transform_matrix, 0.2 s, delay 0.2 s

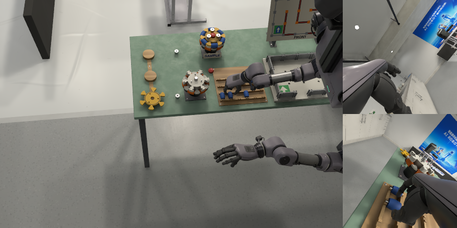R 337 -294 846, 0 0 -100, 99 -16 -1, 19, tips 15 23 124, 23 70 125, 5 44 74, -11 40 66, -27 38 59. L 484 216 1095, 72 25 -65, -69 13 -71, 96, tips 15 12 123, 26 -105 124, 5 -106 125, -16 -106 122, -40 -102 103. Base. Camera 781 836 2556, -5 -51 -86, -100 8 1
right matrix: 0.159 0.987 -0.005 0.337 0.987 -0.159 0.001 -0.294 0.001 -0.005 -1.000 0.846; gripper: 0.019; thumb: 0.015 0.023 0.124; index: 0.023 0.070 0.125; middle: 0.005 0.044 0.074; ring: -0.011 0.040 0.066; little: -0.027 0.038 0.059
left matrix: 0.097 -0.690 0.718 0.484 -0.959 0.126 0.252 0.216 -0.264 -0.713 -0.649 1.095; gripper: 0.096; thumb: 0.015 0.012 0.123; index: 0.026 -0.105 0.124; middle: 0.005 -0.106 0.125; ring: -0.016 -0.106 0.122; little: -0.040 -0.102 0.103
base: 0.000 0.000 0.000

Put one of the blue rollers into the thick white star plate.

right matrix: 0.159 0.987 0.001 0.337 0.987 -0.159 0.001 -0.294 0.001 0.001 -1.000 0.831; index: 0.022 0.070 0.125; middle: 0.005 0.044 0.075; ring: -0.011 0.040 0.067; little: -0.027 0.037 0.059
